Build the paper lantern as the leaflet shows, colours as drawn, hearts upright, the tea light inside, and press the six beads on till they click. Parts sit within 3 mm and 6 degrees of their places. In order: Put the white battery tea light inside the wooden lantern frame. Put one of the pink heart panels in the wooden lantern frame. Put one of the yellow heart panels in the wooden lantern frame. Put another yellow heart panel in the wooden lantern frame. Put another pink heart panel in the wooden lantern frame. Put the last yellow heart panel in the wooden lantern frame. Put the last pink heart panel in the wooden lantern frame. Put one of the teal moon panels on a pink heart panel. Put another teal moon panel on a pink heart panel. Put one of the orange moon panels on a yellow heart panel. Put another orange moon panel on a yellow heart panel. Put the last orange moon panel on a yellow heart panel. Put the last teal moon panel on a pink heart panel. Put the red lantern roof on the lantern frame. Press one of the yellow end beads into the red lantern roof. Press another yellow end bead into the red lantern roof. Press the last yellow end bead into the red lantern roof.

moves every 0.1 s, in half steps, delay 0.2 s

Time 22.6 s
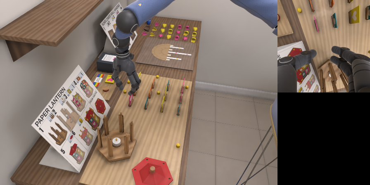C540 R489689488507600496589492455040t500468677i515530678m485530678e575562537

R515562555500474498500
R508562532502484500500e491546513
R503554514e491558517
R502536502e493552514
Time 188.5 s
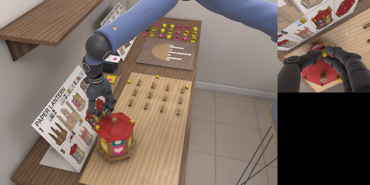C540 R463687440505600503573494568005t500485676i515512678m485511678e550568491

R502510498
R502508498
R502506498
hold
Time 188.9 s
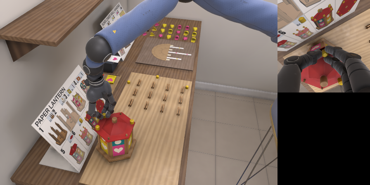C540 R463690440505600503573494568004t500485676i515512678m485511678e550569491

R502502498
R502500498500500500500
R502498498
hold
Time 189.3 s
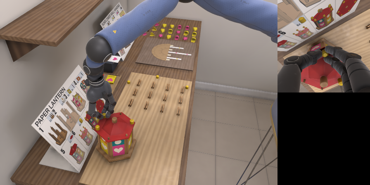C540 R463690440505600503573494568004t500485675i515512678m485511678e550569491

hold
Rt500504499i500496498m500496498
Rt500501500i500499500m500499500
Rt500499500i500501500m500501500
Rt500498500i500502500m500502500
Rt500496500i500504500m500504500
Rt500495500i500506500m500506500
Rt500491501i500508500m500510500
Rt500491501
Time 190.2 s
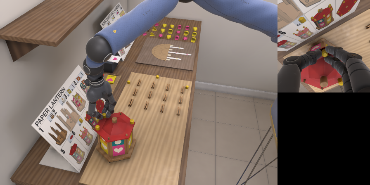C540 R463690440505600503573494568009t500483675i515515678m485514678e550569491

Rt500491501i500503500m500504500
Rt500493501
R502494498t500494501
R502476498
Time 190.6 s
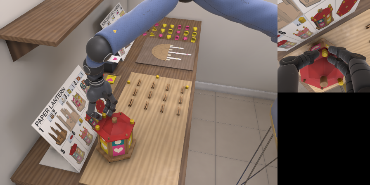C540 R463690440505600503573495568024t500475676i515522678m485522678e550569491

R502458502500504500500t500500501
R507452516500512500500t500505500
R512460537500524502500t500506500
R520486571500544502500
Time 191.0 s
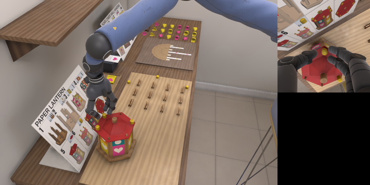C540 R463684441505600503575495566028t500471677i515522678m485522678e552565493

R524510599500560502500
R527524611500568502500t500501500
R529526613502570502500e534534594
R531528610500572500500e537522584
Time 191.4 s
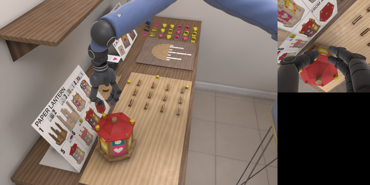C540 R467683458503600501593497536023t500477677i515522678m485522678e558568513

R531526612500572500500e541512578
R529524615500572500500e541522578
R529526615500572500500e543538582
R529528615500570500500e545542579
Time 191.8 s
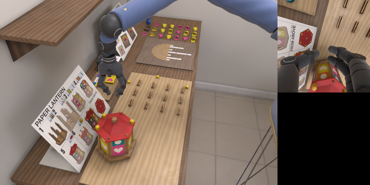C540 R473690483503600499598497483023t500477677i515522678m485522678e567572532

R529528615500570500500
R531528612500572500500
R529526613500572500500
R529526615500572498500
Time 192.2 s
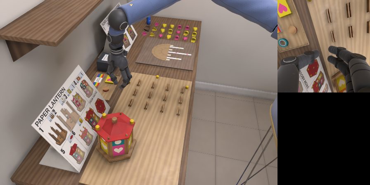C540 R479696509502600497575497434023t500477677i515522678m485522678e578580549

R529528615500570498500e541540550
R526530607498566498500e539538544
R524536597498562498500e532542536
R521548577500550498500
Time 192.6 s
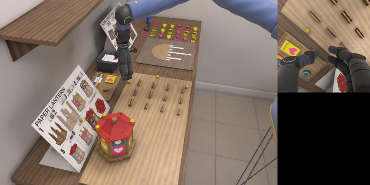C540 R485703535501600495531495405022t500477677i515522678m485522678e589588562

R515558553500534500500
R508554528502518500500
R504540508502506500500
R502518496
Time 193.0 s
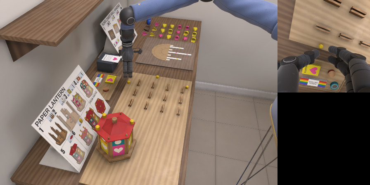C540 R488715550500600493498493400022t500477677i515522678m485522678e593597567

hold
hold
hold
R502512498
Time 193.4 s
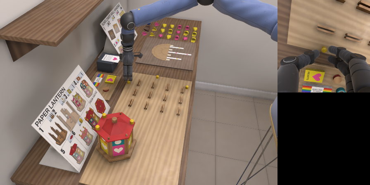C540 R489719551500600494497494400022t500477677i515522678m485522678e593599567

R502528498
R502534498
R502528498
R502514498
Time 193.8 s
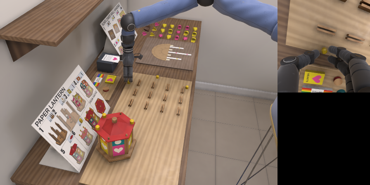C540 R489723551500600494497494400022t500477677i515522678m485522678e592602566

hold
R502502496
hold
Rt500503501i500497500m500496500
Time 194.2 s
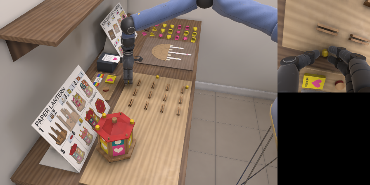C540 R489726551500600494497494400022t500478676i515522678m485522678e591603566

Rt500504500i500496500m500495500
Ri500496500m500495500
Rt500505500i500496500m500495500
Ri500496500m500495500
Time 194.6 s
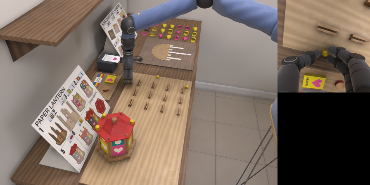C540 R489726551500600495497495400016t500480676i515518678m485518678e591603566

Rt500504500i500496500m500495500
Rt500505500i500496500m500495500
Rt500505500i500496500m500495500
Rt500501500i500499500m500499500
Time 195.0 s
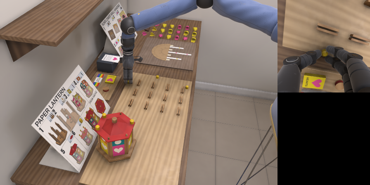C540 R488726551500600495497495400008t500483677i515515678m485513678e591603566

Rt500503499i500498499m500498499
Rt500506497i500496498m500496497
Rt500508497i500494498m500494497
Ri500495498
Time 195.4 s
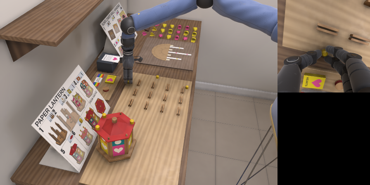C540 R488726551500600495497495400007t500484677i515514678m485511678e591603566

R502498496i500494498
R502478496m500496499
R504452492e500478498
R502420472500504500500e506460500
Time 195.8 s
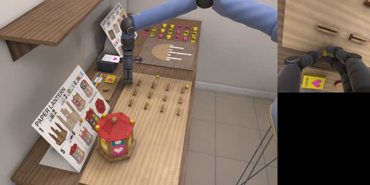C540 R488725551500600494497494400005t500485676i515513678m485510677e592602566

R503404444500508500500e502458496
R501410414500514500500e491456486
R502428392500518500500e480448475
R503448376500520498500e474464471
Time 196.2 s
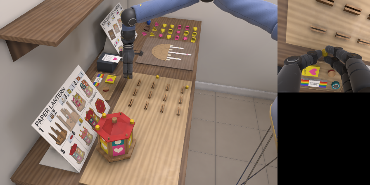C540 R489707540498600494491494401005t500485676i515513678m485510678e593592566

R502458372498520498500e466480468
R502466370498520498500e464466460
R502466370498520500500e461466456
R502462370500522500500e461482458
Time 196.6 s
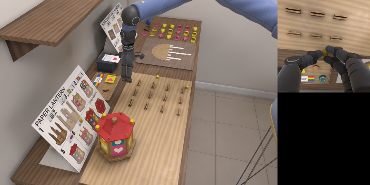C540 R489698513498600494476494403005t500485676i515513678m485510678e587583559

R504464372498522500500e459492458
R502466368498520500500e457468444
R500466370498520500500e456462438
R502464372498520500500e456478440
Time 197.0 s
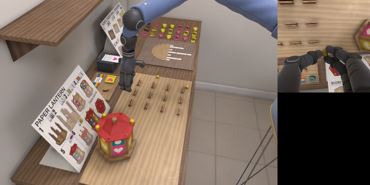C540 R490691485497600494460494408005t500485676i515513678m485510678e579576549

R502466372498522500500e454492441
R502466372498522500500e454492437
R502466370498520500500e455466419
R502464370498520500500e459460414
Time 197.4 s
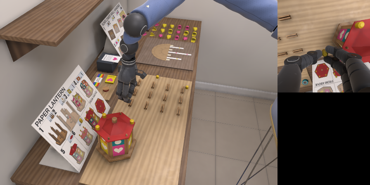C540 R490684457496600494446493416005t500485676i515513678m485510678e570571535

R502464372498520500500e459478418
R503472378498520500500e459498424
R501484384498520500500e460508426
R500510406498516502500e464518440
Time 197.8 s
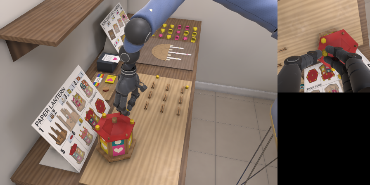C540 R490677429495600495434492425005t500485676i515513678m485510678e561565516

R502532432498510502500
R504542462
R503540486
R502524498500500500500
